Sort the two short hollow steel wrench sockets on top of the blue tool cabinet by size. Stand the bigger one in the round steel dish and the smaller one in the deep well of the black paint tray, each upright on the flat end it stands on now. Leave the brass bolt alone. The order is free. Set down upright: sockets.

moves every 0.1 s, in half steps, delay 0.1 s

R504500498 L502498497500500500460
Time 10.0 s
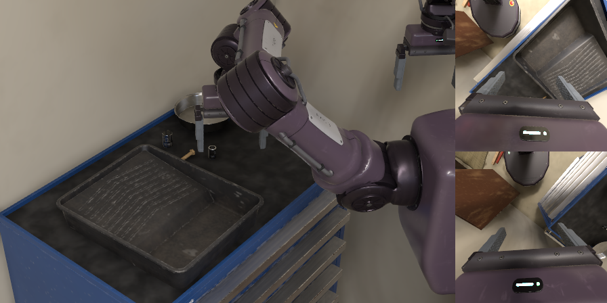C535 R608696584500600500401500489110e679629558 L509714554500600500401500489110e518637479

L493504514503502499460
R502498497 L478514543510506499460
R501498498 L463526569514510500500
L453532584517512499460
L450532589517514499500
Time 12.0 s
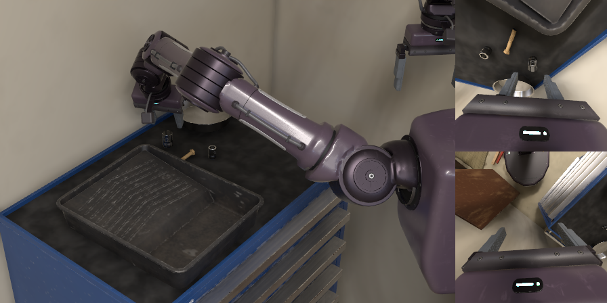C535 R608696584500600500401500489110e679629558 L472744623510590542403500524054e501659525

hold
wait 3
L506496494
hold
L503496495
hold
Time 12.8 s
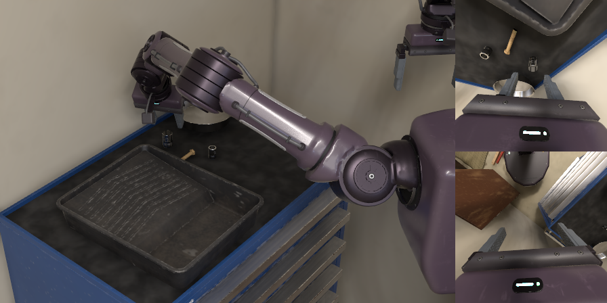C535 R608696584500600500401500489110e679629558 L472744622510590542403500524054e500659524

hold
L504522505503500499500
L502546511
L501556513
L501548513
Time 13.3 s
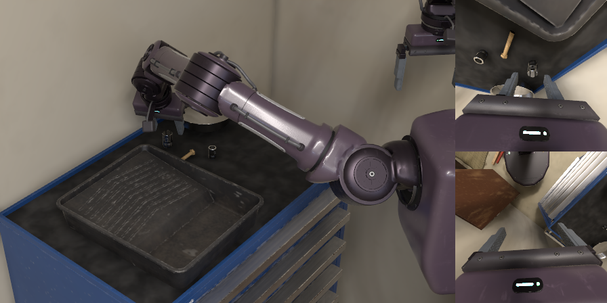C535 R608696584500600500401500489110e679629558 L472751624511590543403500524054e500662526

L502538508
L504524505
L503510502
hold
hold
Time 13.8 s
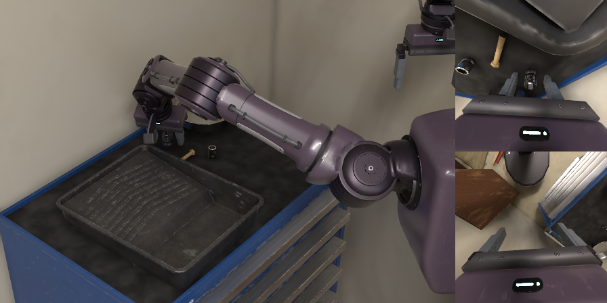C535 R608696584500600500401500489110e679629558 L472759626510590543403500524054e499667531

hold
L502496497500500500460
L502496497500500500460
L502498497500500500460
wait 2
L504496498502500501461
hold
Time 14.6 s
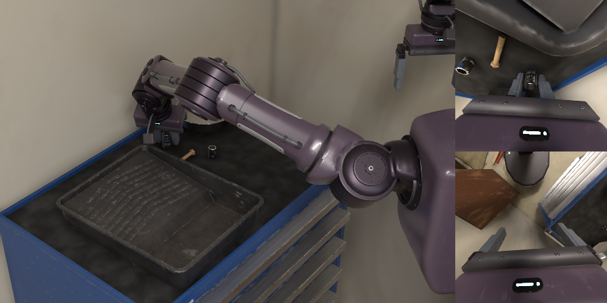C535 R608696584500600500401500489110e679629558 L472759626511590543403500524030e499667531

L502496497500500500500
hold
hold
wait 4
L503496499
hold
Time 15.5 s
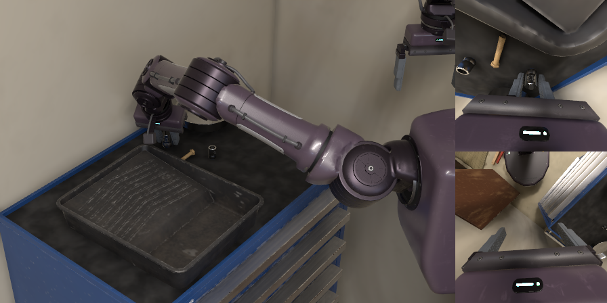C535 R608696584500600500401500489110e679629558 L472759626511590543403500524030e499667530

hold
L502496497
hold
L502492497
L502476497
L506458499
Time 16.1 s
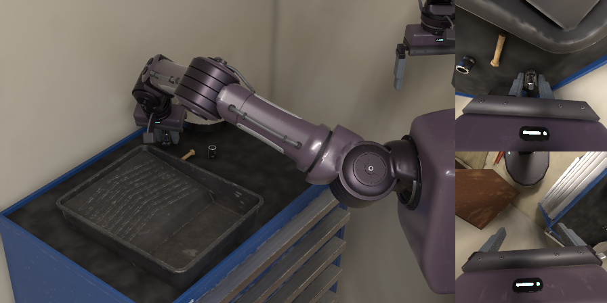C535 R608696584500600500401500489110e679629558 L472758626511590543403500524030e499667531

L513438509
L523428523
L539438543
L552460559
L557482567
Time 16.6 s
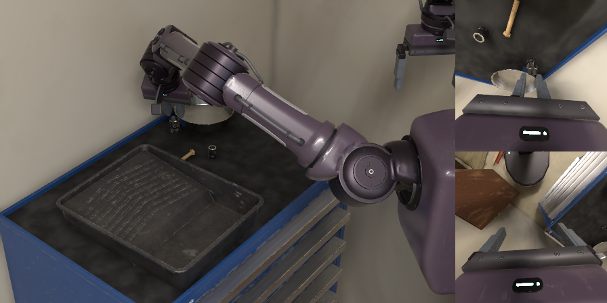C535 R608696584500600500401500489110e679629558 L478743634511590543403500524009e503660532

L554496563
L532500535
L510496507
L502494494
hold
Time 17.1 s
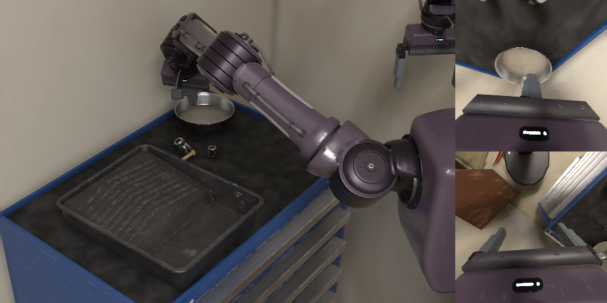C535 R608696585500600500401500489110e679629558 L486742645511590543403500524000e509661542

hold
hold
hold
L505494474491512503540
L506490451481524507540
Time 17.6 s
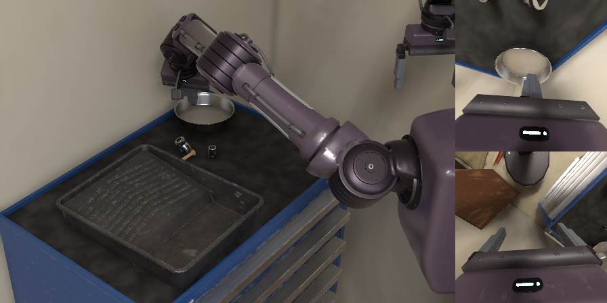C535 R608696585500600500401500489110e679629558 L486742644511590542403500525000e508661542

L507488447480526508540
L506492451480526508540
L503496456480528508540
L501498460481528511536
L501500462482526512500
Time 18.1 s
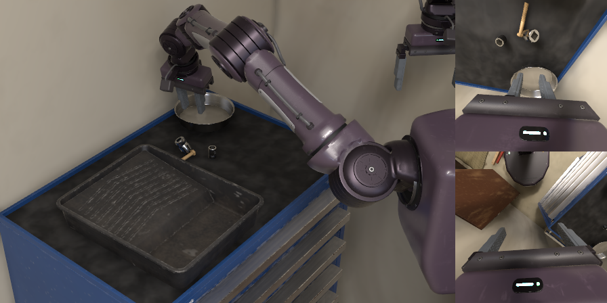C535 R608696584500600500401500489110e679629558 L487740631512597521413500549040e514655544

L502500465482526512500e526498527
L502500468481526514500e516516530
L500502471483526515500e509530533
L501504474483526515500e506536531
L499502476484526516500e505536532
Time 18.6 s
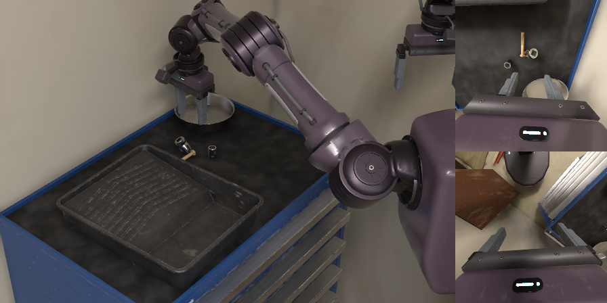C535 R608696584500600500401500489110e679630558 L487741623502600503428499569055e518655549

L500500478484526516500e507532526
L500502478486528517500e507526526
L498500482485528519500e509520518
L497500483487526520500e511512517
L498500489489526519500e509504511
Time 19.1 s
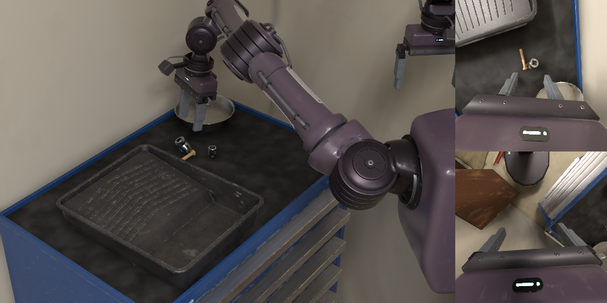C535 R608696584500600500401500489110e679629558 L485742619485598491448500586055e518661553

L498498492491526521500e507502507
L498496492491526521500
L497498493491528521500
L498496496494528520500
L497494498496526521500
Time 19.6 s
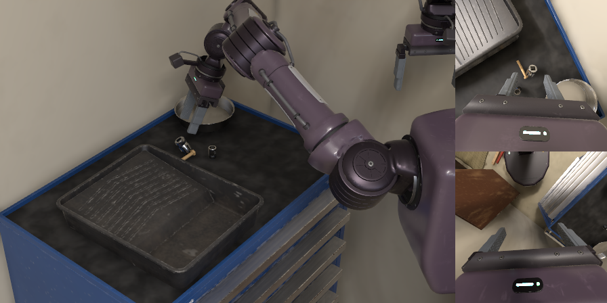C535 R608696584500600500401500489110e679629558 L484742617463592489472500596055e520659553

L497496498498524521500
L498496499498522518500e499496497
L498496499498514513500
L501498498500508507500
hold
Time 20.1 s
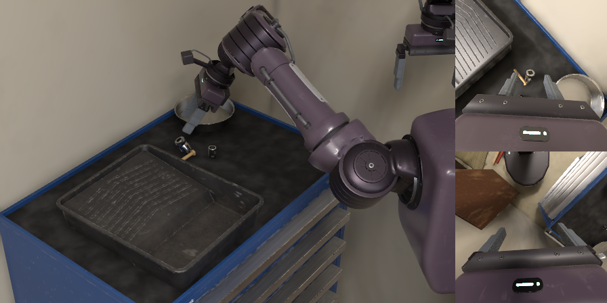C535 R608696584500600500401500489110e679629558 L483741617448585495491500600055e519656551

L502496497500500500500
hold
hold
L499520494500504500500
L493540493500508500500
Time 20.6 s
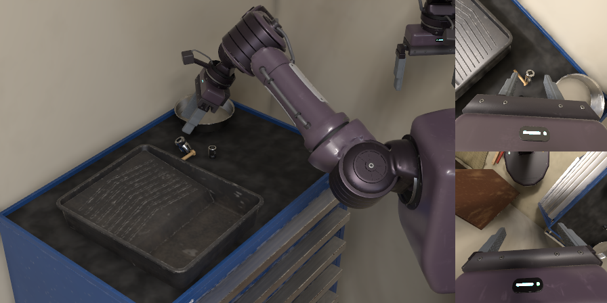C535 R608696584500600500401500489110e679629558 L483742617448585496492500600055e519656551

L491546492500510500500
L493542496502510501500
L496536495501508503500
L499530497
L501520498
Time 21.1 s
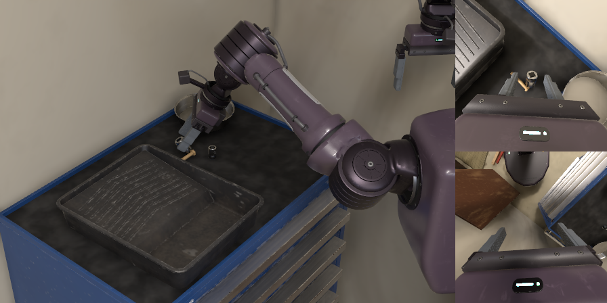C535 R608696584500600500401500489110e679629558 L480754616447585500500500600055e516660550

L503514499
L501506498
L502500497
hold
hold
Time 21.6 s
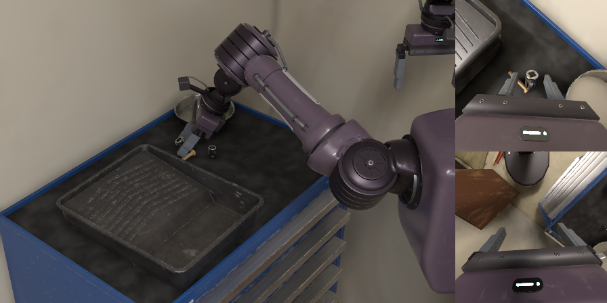C535 R608696584500600500401500489110e679629558 L480757616447585500500500600055e516662551

L501496498500500500460
L501498498500500500460
L504498498500500500460
hold
hold
L502498497500500500460
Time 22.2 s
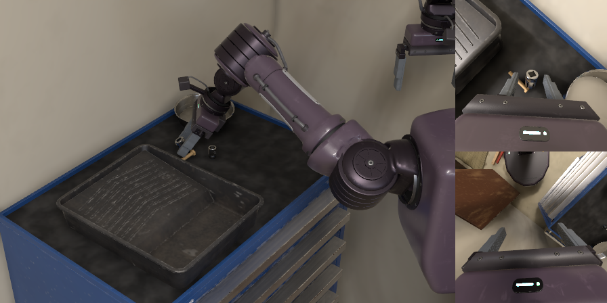C535 R608696584500600500401500489110e679629558 L480757616447585500500500600045e516661551

L502498497500500500469
hold
hold
L501498498
hold
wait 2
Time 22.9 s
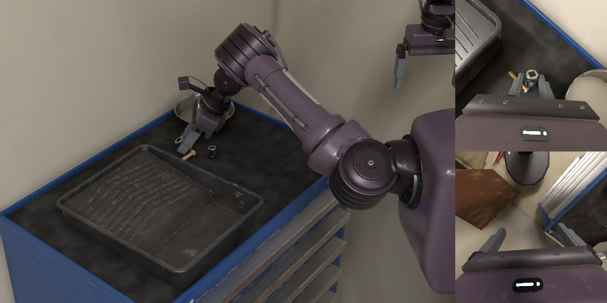C535 R608696584500600500401500489110e679629558 L480757616447585500500500600030e516662552

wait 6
L502476497
L502452497503502499500
L505436496502504494500
R503498495 L512434493501506488500
L521448490499508480500
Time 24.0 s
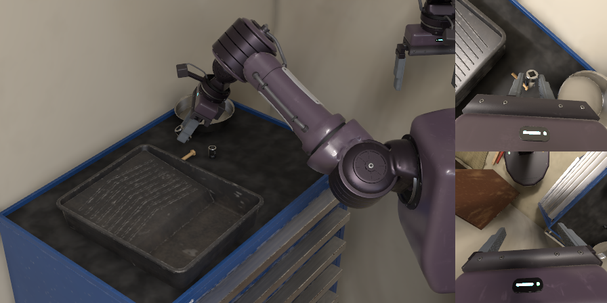C535 R608696584500600500401500489110e679629558 L481747616450586502502499600030e515657548

L529468486499512473500
L533482483497514469500
L537490481497514469500
L540494479496514471500e480512479
L542496477494514469500e484512484
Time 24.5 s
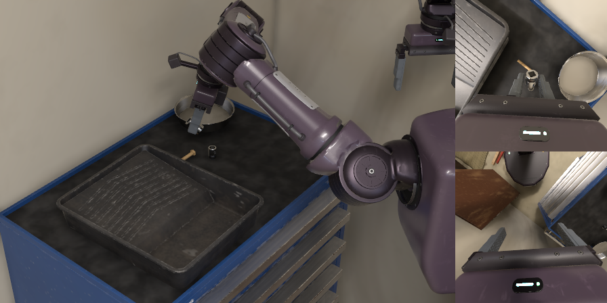C535 R608696584500600500401500489110e679629558 L489740612474597504514499599030e510654538

L540498476494514469500e494502491
L540498476494514469500e501494496
L543498476491514470500
L542498477491514470500
L540500476491512470500e503500509
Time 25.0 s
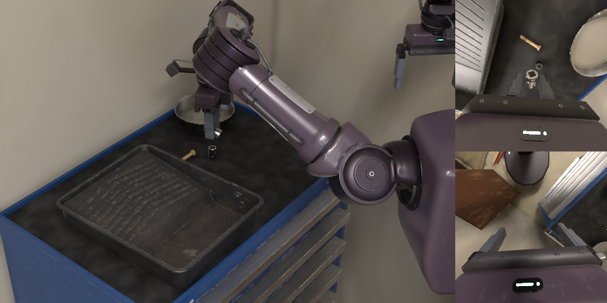C535 R608695584500600500401500489110e679630557 L500740607504600499528500596030e507654533

L539500473491512470500e510494514
L538502475490514472500
L538506475488514471500
L533514479487514472500
L527522482487514472500
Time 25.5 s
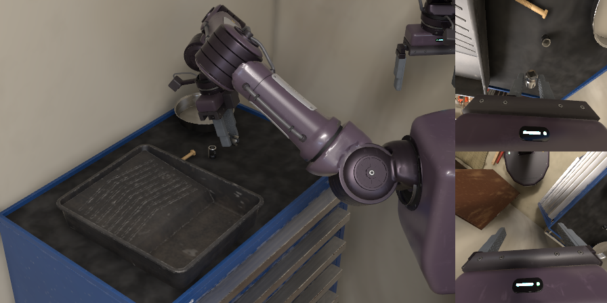C535 R608696584500600500401500489110e679629558 L510742600531594487540499592030e508654536

L519530486488512475500
L512534489490510479500
L507536493493506488500
L503532495
L502520497
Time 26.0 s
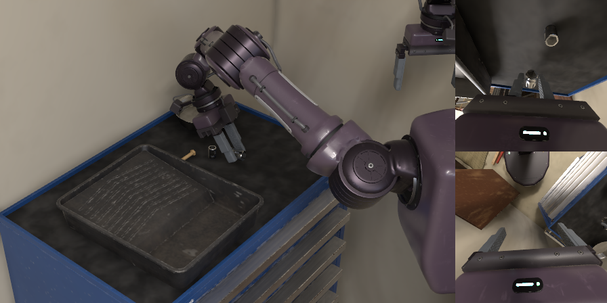C535 R608696585500600500401500489110e679629558 L513751598545586475548500588030e512660546

hold
L502500497
hold
hold
hold
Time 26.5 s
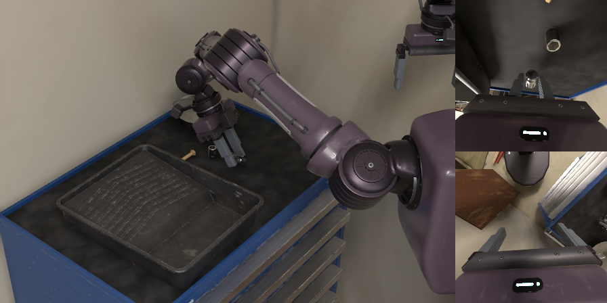C535 R608696584500600500401500489110e679629558 L513753598545586476548500588030e511662546

L504510498
L504520498
L504522498
L502518497
L502512497500500500500
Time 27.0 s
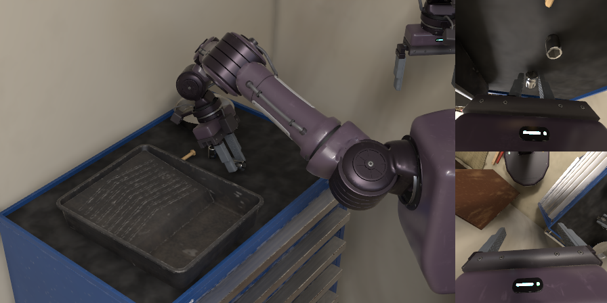C535 R608696584500600500401500489110e679629558 L513758598545586475548500588030e511664547

L504506498
L503502499
hold
hold
hold
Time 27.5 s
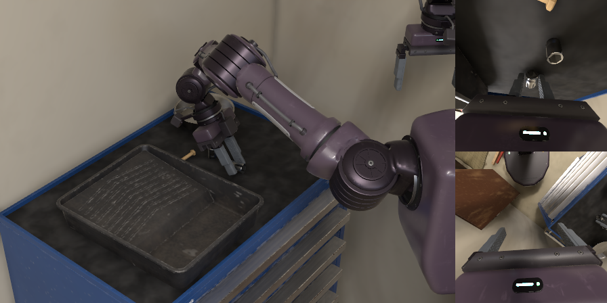C535 R608696584500600500401500489110e679629558 L513759598545586475548500588030e511665548

L502500497500500500525
hold
hold
hold
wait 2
L503498499
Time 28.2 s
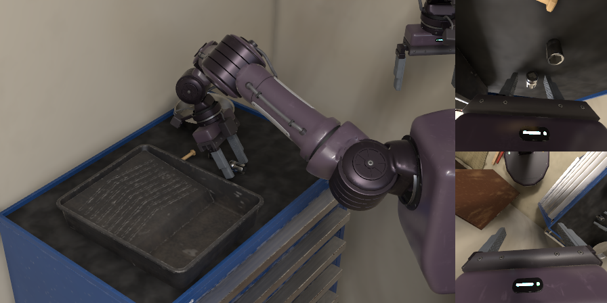C535 R608696584500600500401500489110e679630558 L513760598545586475548500588055e511665548

hold
L504494498504500508500
L503484495511500519500
L503478495514500529500
L503478495517500533500
L502482497518500531500e480488458
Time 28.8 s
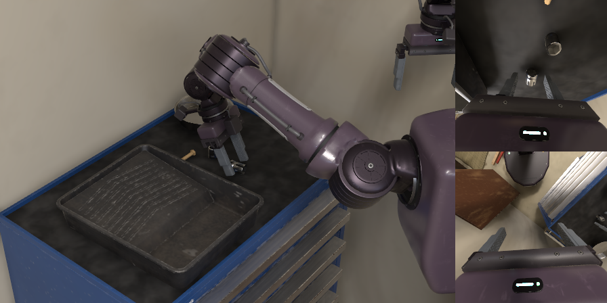C535 R608696584500600500401500489110e679629558 L513757598534592481548500588055e507662540

L503484499518500531500
L503488499518500531500
L504488498518500531500
L502490497516500530500
L502490497517500533500
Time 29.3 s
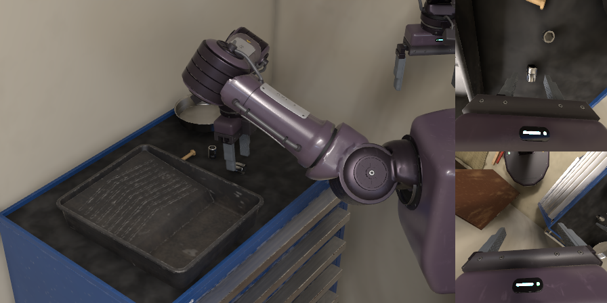C535 R608696584500600500401500489110e679629558 L514754598505600498548500588055e503658529

L502492497517500533500
L504494498518500531500
L503494499518500531500
L503494499516500530500
L502496497516500530500
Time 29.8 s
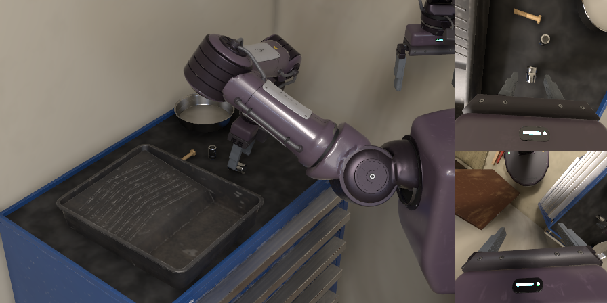C535 R608696584500600500401500489110e679629558 L514752598475596514548500588055e504654527

L502498497518500531500
L502498497517500533500
L502498497517500533500
L501496498516500530500
L503498499516500527500
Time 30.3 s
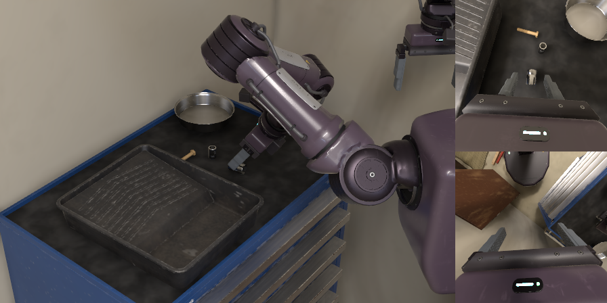C535 R608696584500600500401500489110e679629558 L514752598448581528547500588055e512649536

L504498498512500522500
L502498497507502512500
L501498498504500505500
hold
hold
